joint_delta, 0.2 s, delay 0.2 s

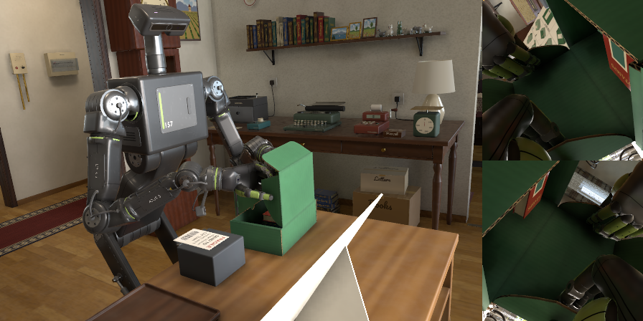R joints 5 19 -17 120 32 -36 -92, 527 -115 151, 98 -8 -18, 8 100 0, 0, tips 16 34 124, 21 47 124, 5 48 124, -12 48 122, -27 49 109. L joints 10 18 -33 121 -4 -38 -59, 516 64 152, 97 19 -17, -19 98 -1, 0, tips 15 -31 124, 20 -44 123, 4 -45 124, -12 -47 121, -27 -49 109. Torso joints 419. Base. Camera 1059 -903 490, -60 76 -25, 79 60 -7

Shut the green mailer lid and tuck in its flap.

R474521495511517521494500t501514496i499492497m500498499r500499500l500500500 L440441505515420492492501t502484494i499507497m500502499r500500500l500500500 T501 B500500500
